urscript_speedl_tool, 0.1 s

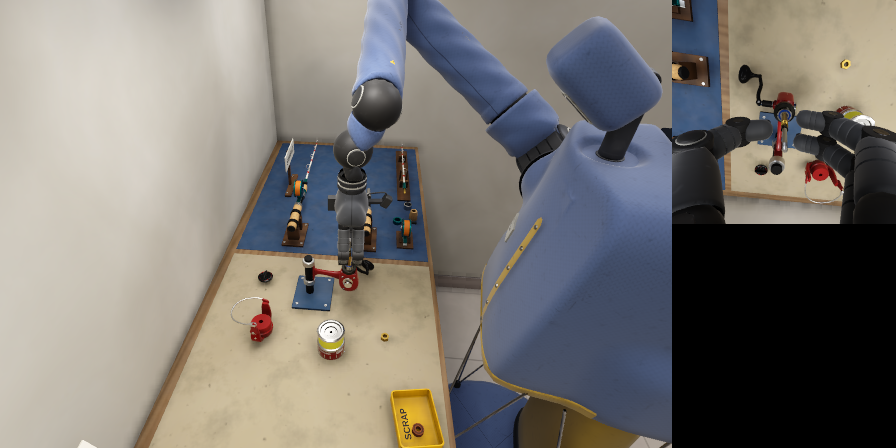R 34 631 708, 0 100 0, -2 0 -100, 24, tips 0 -24 159, 15 23 160, -15 22 160. Camera 781, 0 61 79, 100 0 0

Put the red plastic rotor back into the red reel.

speedl(in_tool([-0.026, 0.018, -0.220, 0.00, 0.00, 0.00]), a=5)
rq_move(208)
set_thumb([0.000, -0.035, 0.000])
set_index([0.000, 0.034, 0.000])
set_middle([0.000, 0.039, 0.001])
